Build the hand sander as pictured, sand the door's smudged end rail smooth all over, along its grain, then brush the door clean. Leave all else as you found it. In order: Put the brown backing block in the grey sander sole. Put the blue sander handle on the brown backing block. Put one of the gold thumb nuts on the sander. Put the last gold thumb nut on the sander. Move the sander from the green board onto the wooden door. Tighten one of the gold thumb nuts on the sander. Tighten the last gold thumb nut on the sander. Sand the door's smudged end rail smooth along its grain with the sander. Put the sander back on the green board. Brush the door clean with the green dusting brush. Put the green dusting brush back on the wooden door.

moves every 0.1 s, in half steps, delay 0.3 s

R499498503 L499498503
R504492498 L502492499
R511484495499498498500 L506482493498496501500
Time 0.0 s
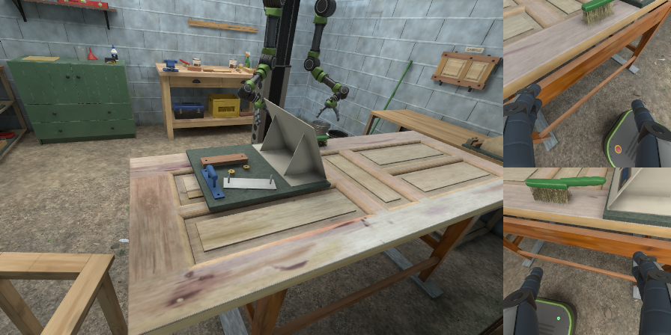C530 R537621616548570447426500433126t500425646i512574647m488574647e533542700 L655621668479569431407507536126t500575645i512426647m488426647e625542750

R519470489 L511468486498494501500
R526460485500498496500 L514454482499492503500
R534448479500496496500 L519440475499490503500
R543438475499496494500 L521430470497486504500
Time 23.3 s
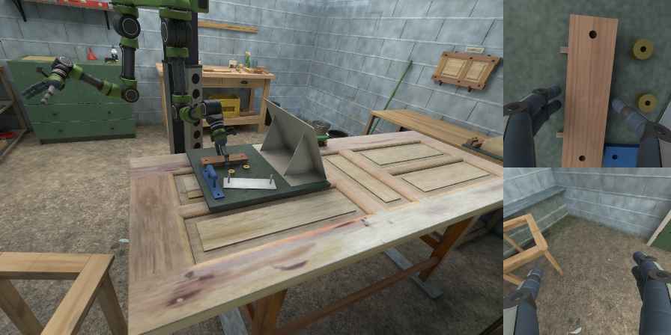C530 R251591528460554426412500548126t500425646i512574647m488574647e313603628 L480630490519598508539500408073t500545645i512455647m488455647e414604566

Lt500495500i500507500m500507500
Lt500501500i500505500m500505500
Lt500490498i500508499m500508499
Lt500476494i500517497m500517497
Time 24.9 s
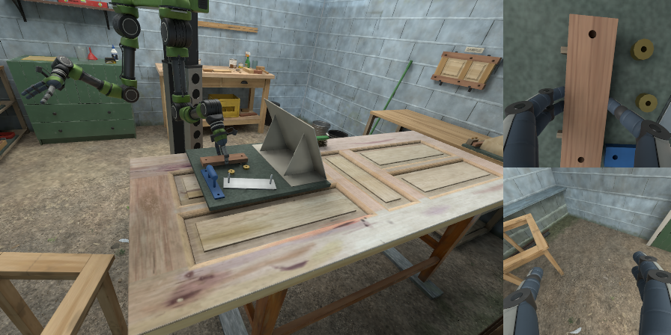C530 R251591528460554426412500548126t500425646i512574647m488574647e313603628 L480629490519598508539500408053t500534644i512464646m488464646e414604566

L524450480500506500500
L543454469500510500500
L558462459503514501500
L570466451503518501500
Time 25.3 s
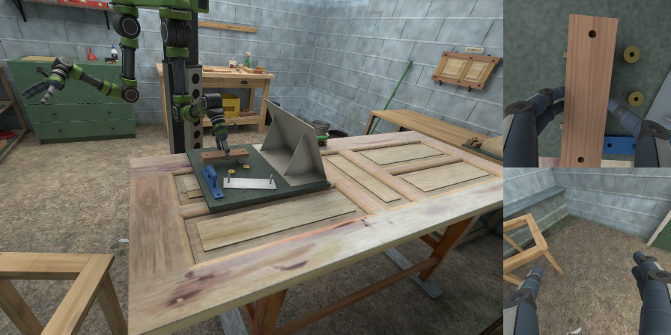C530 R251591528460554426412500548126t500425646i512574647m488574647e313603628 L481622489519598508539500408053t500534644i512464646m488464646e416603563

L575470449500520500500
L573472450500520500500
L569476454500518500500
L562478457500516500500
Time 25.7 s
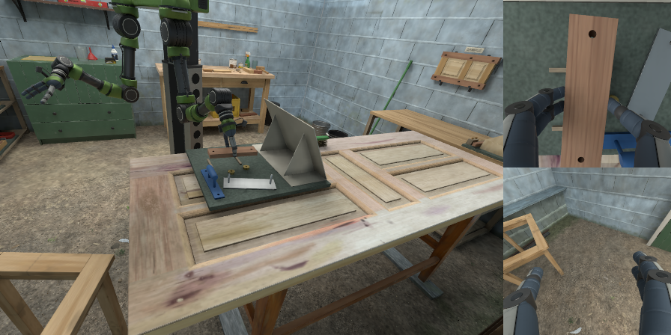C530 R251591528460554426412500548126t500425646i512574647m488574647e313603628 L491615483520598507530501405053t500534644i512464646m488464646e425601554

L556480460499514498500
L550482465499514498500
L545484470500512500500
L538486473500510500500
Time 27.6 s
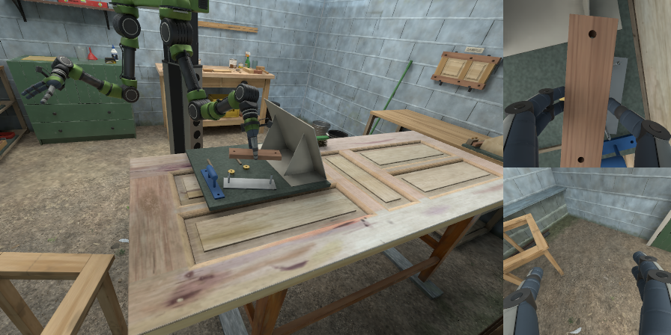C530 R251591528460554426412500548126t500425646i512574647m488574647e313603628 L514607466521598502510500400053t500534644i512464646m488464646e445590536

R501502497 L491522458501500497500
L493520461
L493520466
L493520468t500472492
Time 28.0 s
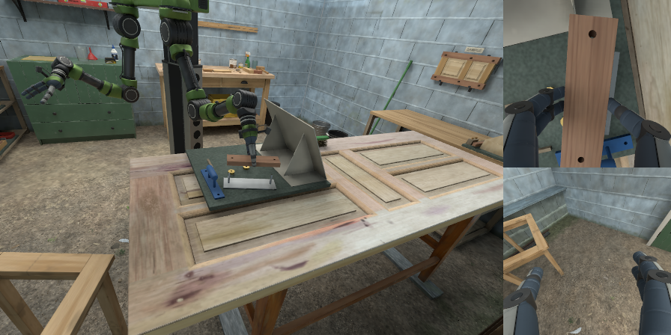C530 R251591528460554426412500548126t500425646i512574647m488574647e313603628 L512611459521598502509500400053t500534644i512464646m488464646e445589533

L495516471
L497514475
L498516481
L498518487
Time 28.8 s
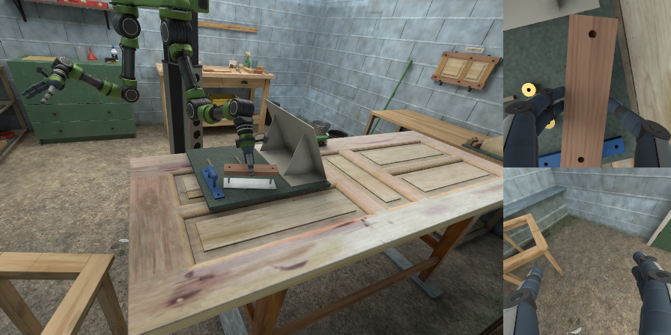C530 R251591528460554426412500548126t500425646i512574647m488574647e313603628 L511617450522597503509501400053t500534644i512464646m488464646e444587529

L501510497
L501510497
L501510497
L501510497
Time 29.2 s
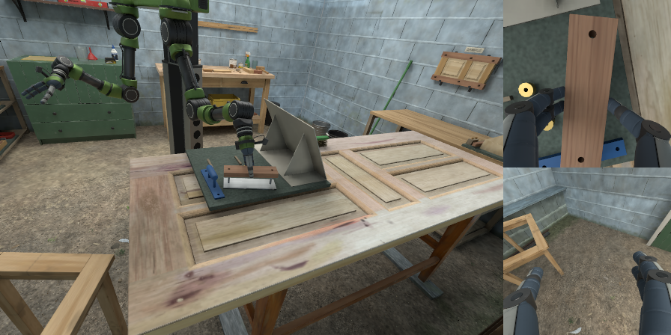C530 R251591528460554426412500548126t500425646i512574647m488574647e313603628 L510619450522597503509501400053t500534644i512464646m488464646e444587530

hold
hold
hold
L501506497
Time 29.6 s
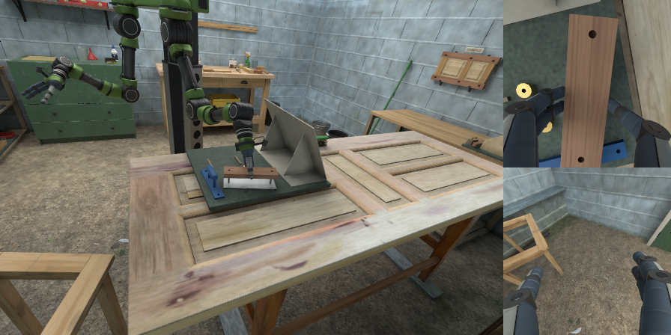C530 R251591528460554426412500548126t500425646i512574647m488574647e313603628 L510620450522597502509500400053t500534644i512464646m488464646e444588530

L501512497
L502516499
L500516500
L497512499
L496510497
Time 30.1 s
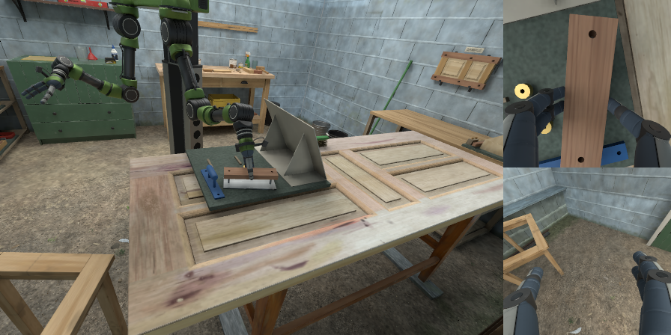C530 R251591528460554426412500548126t500425646i512574647m488574647e313603628 L511621450522597503509500400053t500534644i512464646m488464646e444588530

L497508495
L499506494
L501506493
L504504494
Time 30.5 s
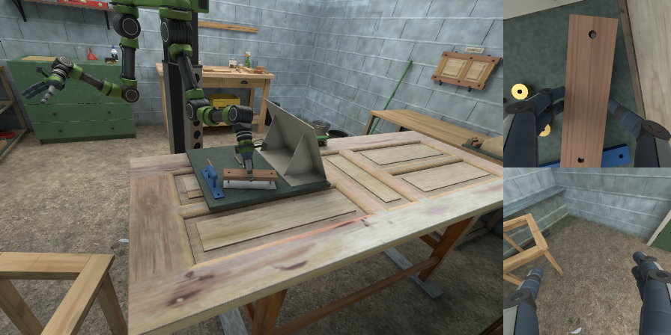C530 R251591528460554426412500548126t500425646i512574647m488574647e313603628 L510623450522597502509500400053t500534644i512464646m488464646e443588530

L504506498
L504508500
L502512499
L499518498
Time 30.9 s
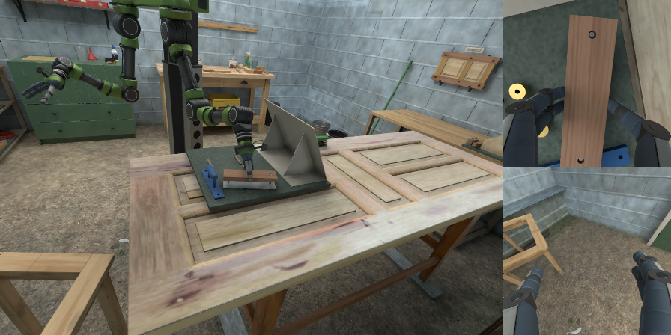C530 R251591528460554426412500548126t500425646i512574647m488574647e313603628 L510623450522597502509500400053t500534644i512464646m488464646e443588530

L499524498
L499528498
L499530498
L499528498
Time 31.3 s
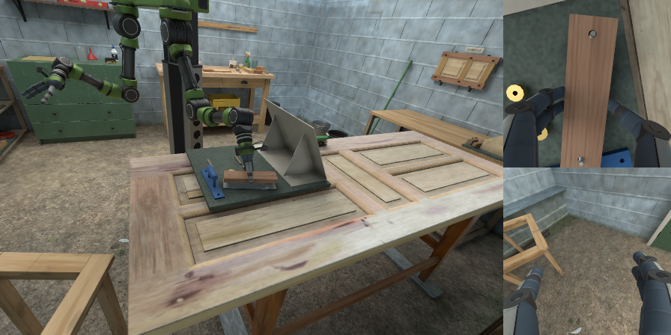C530 R251591528460554426412500548126t500425646i512574647m488574647e313603628 L511625450522597503509500400053t500534644i512464646m488464646e443588530

L501520497
hold
L501504497
hold
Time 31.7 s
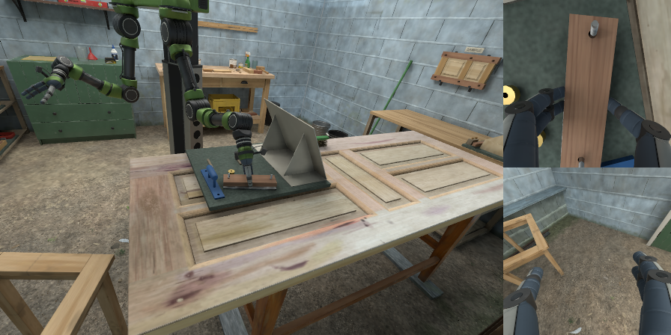C530 R251591528460554426412500548126t500425646i512574647m488574647e313603628 L510630450522597503509500400053t500534644i512464646m488464646e443589531

hold
Lt500485498i500513498m500513498
Lt500499500i500501500m500501500
Lt500501500i500498500m500498500
Lt500502499i500497500m500497500
Lt500503500i500496500m500496500
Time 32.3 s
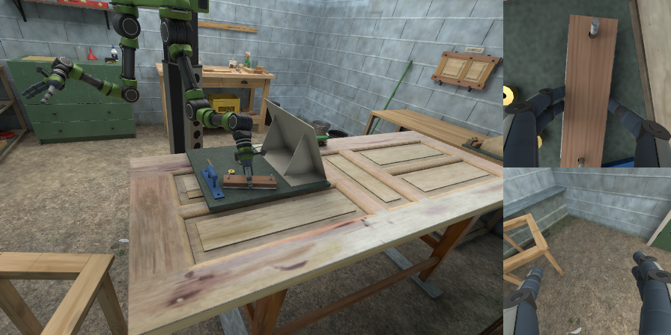C530 R251591528460554426412500548126t500425646i512574647m488574647e313603628 L510630450522598503509501400054t500535645i512464646m488464646e443589531

Lt500508500i500492500m500492500
Lt500510501
L500504496t500508501
Lt500504501
hold
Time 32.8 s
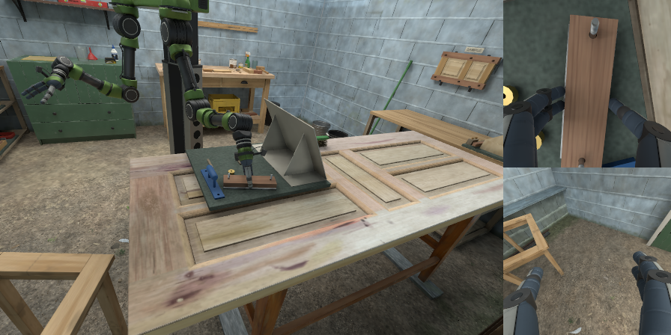C530 R251591528460554426412500548126t500425646i512574647m488574647e313603628 L510630450522597503509501400063t500540644i512459647m488460646e443589531

L501496497
L499480498
L499460498
L496440497502502499500
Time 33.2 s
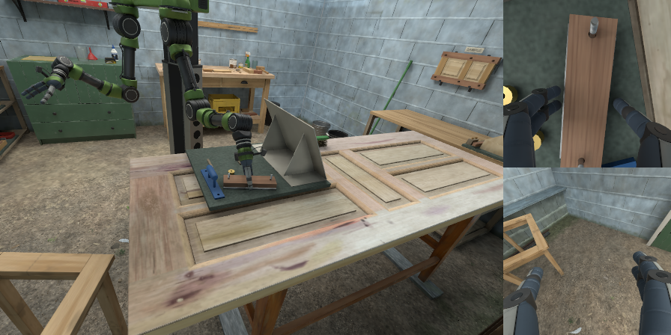C530 R251591528460554426412500548126t500425646i512574647m488574647e313603628 L510631450522597503509500400076t500548646i512454647m488455646e443589531

L485434496501516497500t500492500i500508500m500509500
L466438494497538495500t500488500i500512500m500511500
L446450494496558491500
L433464494494574487500t500492499m500506500
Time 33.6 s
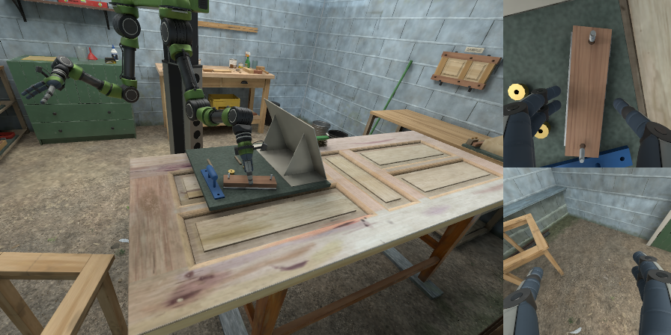C530 R251591528460554426412500548126t500425646i512574647m488574647e313603628 L510623450523597502508501400076t500547646i512454647m488455646e443588531

L426472493491582486500t500497500
L424478494490584485500t500492498i500506499m500506499
L425478496489584485500t500500501i500501500m500501500
L428478497488580484500t500501500
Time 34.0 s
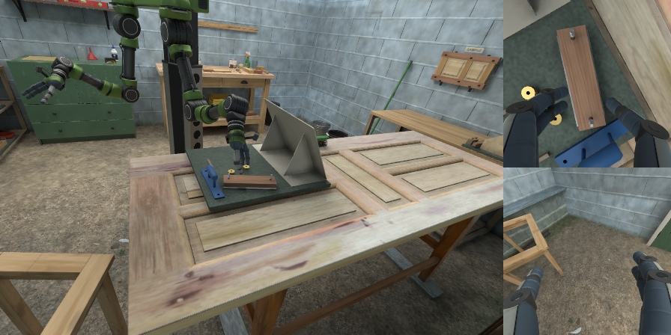C530 R251591528460554426412500548126t500425646i512574647m488574647e313603628 L501614449528596491474498404053t500535645i512465647m488465646e441590533

L432482497488574484500
L441484497489564485500i500498500
L452488496490554489500i500499500
L463490497491542491500
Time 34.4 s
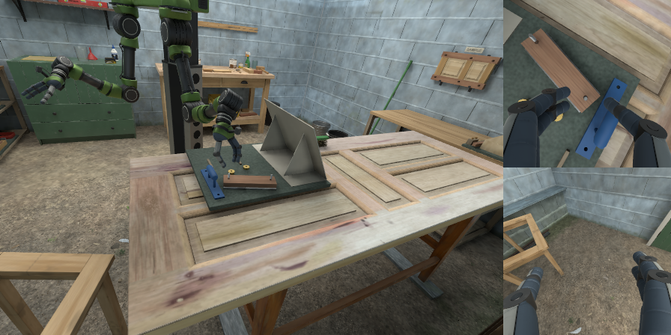C530 R251591528460554426412500548126t500425646i512574647m488574647e313603628 L488609448528591470431498428050t500534645i512467646m488467646e436594538

L475496499493528494500
hold
L495502498500506500500
hold
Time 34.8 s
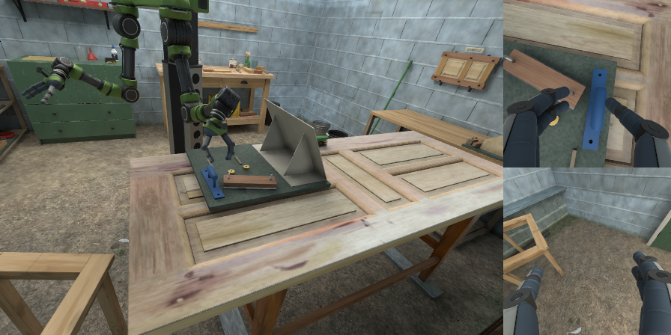C530 R251591528460554426412500548126t500425646i512574647m488574647e313603628 L479606448523587456412500453051t500535645i512466646m488467646e434595540

hold
hold
L493514499
L483526501
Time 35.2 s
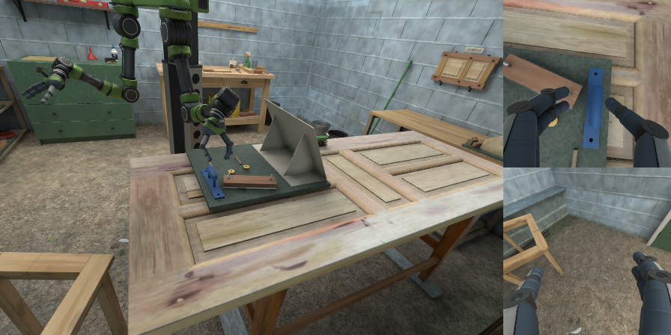C530 R251591528460554426412500548126t500425646i512574647m488574647e313603628 L478606448522587455410500457051t500535645i512466646m488467646e434596541

L472536502500502500500
L470540503
L472542502500504500500
L479542499
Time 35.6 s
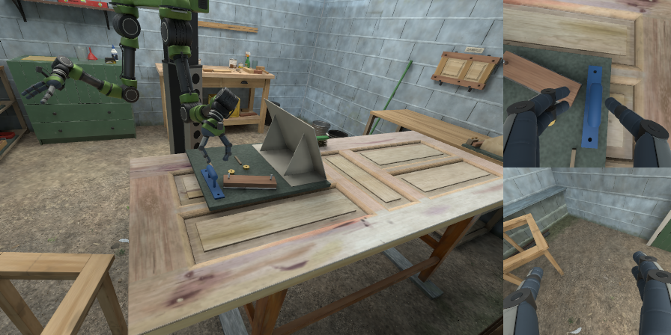C530 R251591528460554426412500548126t500425646i512574647m488574647e313603628 L476608449521587455410500457051t500535645i512466646m488467646e433596542

L488542494
L497538493
L500534491
L503528492t500496500i500504500m500504500
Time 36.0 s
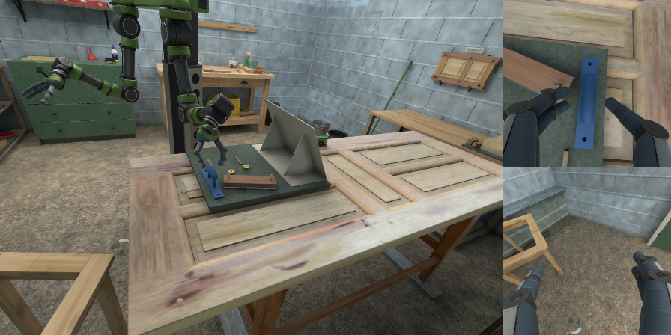C530 R251591528460554426412500548126t500425646i512574647m488574647e313603628 L472615449521587454409500459051t500535645i512466646m488467646e429598545

L503524492t500495500i500505500m500505500
L501518493
L502512495t500499500i500501500m500501500
Lt500494499i500505499m500505499
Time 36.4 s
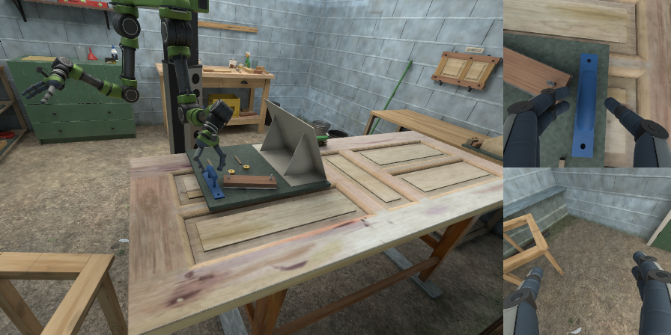C530 R251591528460554426412500548126t500425646i512574647m488574647e313603628 L472620448521587454409500459049t500534645i512468647m488468646e428599546

Lt500497500i500503500m500502500
L501504497t500494499i500505499m500504499
Lt500498501i500502501m500502501
Lt500491501i500510501m500510501
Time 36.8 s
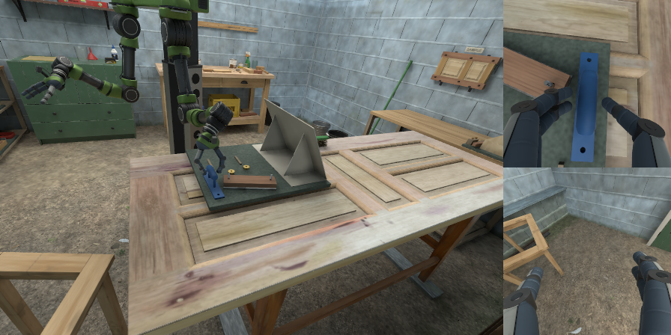C530 R251591528460554426412500548126t500425646i512574647m488574647e313603628 L472621448521587454409500459040t500529645i512472646m488472646e428599546

Lt500489501i500511501m500511501
Lt500489500i500512500m500512500
Lt500491496i500507497m500507497
Lt500480489i500515492m500514493
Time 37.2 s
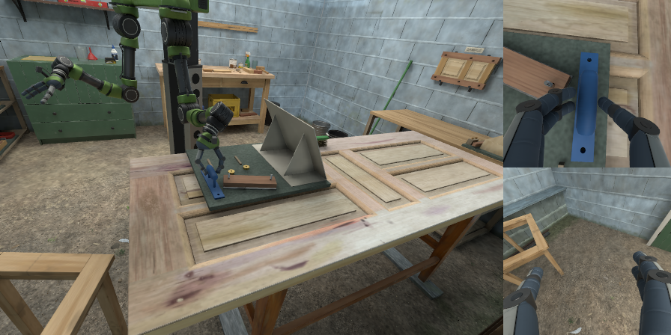C530 R251591528460554426412500548126t500425646i512574647m488574647e313603628 L472622448521587454409500459028t500523646i512478647m488477647e428599546

Lt500476486i500518491m500518491
Lt500475487i500519491m500519491
Li500521491m500521491
Lt500476488i500522491
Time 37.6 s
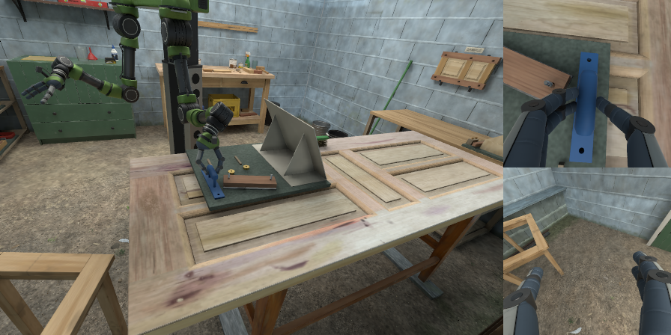C530 R251591528460554426412500548126t500425646i512574647m488574647e313603628 L472622448521587454409500459021t500519645i512480646m488481646e428599546

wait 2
L501492497
L501482497
L501468497
L501460497500498500500
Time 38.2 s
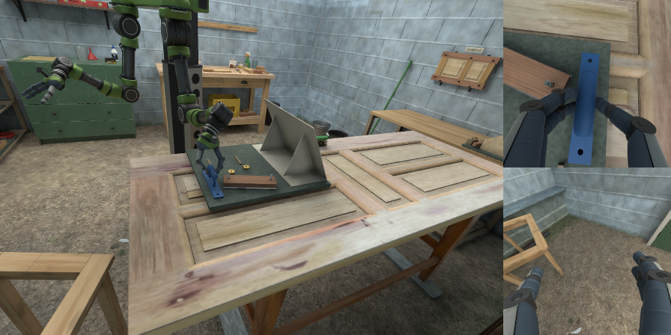C530 R251591528460554426412500548126t500425646i512574647m488574647e313603628 L472622448521587454409500459020t500518644i512480646m488480646e428599546

L505448502500492500500
L512442507501484502500
L526444517503468501500
L541450525503454501500
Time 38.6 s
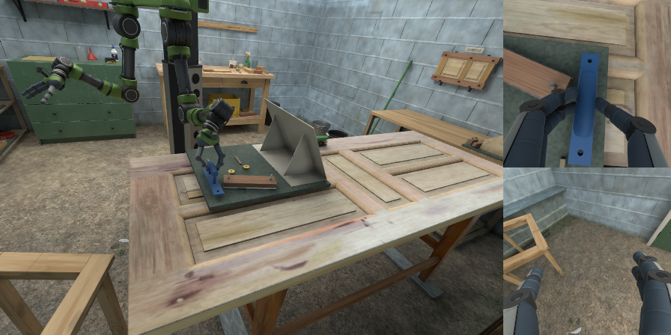C530 R251591528460554426412500548126t500425646i512574647m488574647e313603628 L472617448521587454409500459020t500518644i512480646m488480646e429598545

L551462529500444500500
L559474532500440500500
L563488530500438500500
L567496530502436499500
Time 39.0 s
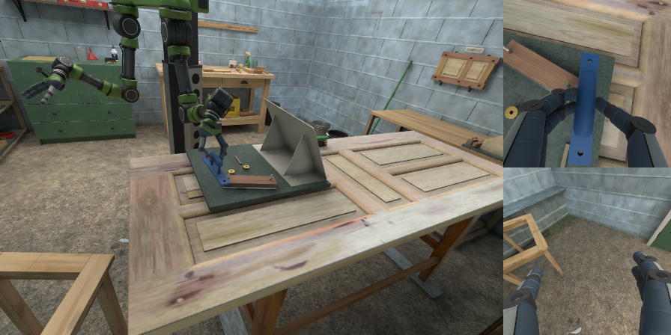C530 R251591528460554426412500548126t500425646i512574647m488574647e313603628 L476607451527587459417500444020t500518644i512480646m488480646e430598544

L567502530501436497500
L567506528501438497500
L562506528499442498500
L559506527500446500500
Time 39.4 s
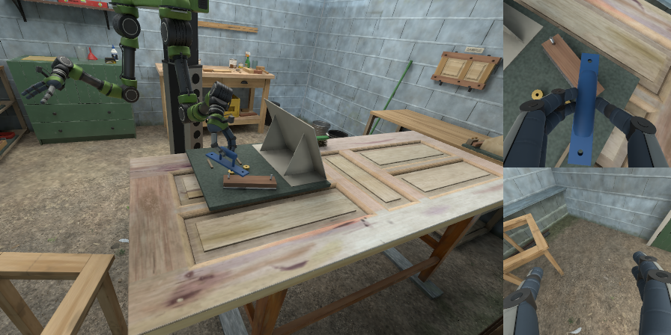C530 R251591528460554426412500548126t500425646i512574647m488574647e313603628 L487603457540587472443500418020t500518644i512480646m488480646e430598545

L552504526500450500500
L547504524499454498500
L540504519501462497500
L534504515501468497500
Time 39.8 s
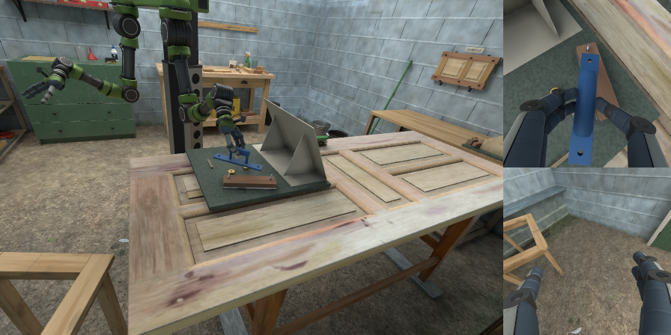C530 R251591528460554426412500548126t500425646i512574647m488574647e313603628 L498604463548587488475500403020t500518644i512480646m488480646e430598545

L528504511499474498500
L520504510499480498500t500477489m500522490
hold
hold
